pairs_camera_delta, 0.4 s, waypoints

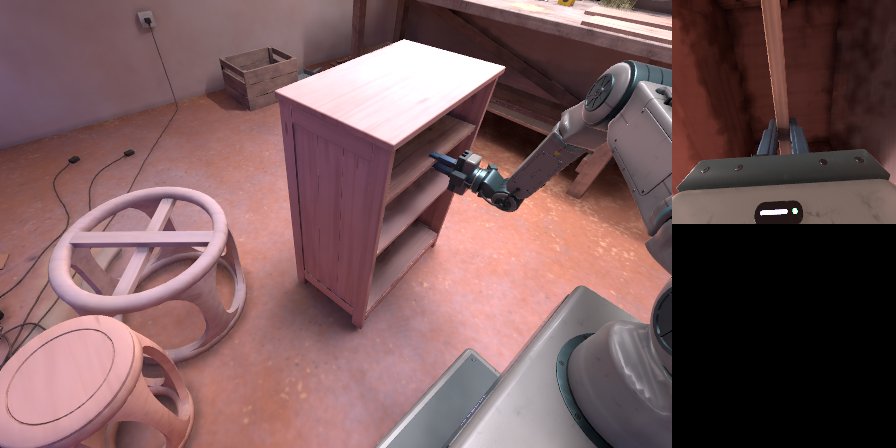R 279 -186 923, -75 -50 44, -4 69 72, 16. Camera 1135, 2 -70 -72

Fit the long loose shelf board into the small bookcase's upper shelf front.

position x=+0 y=+0 z=+0 rotation rx=-0.2 ry=+0.2 rz=-0.2 grip=+54
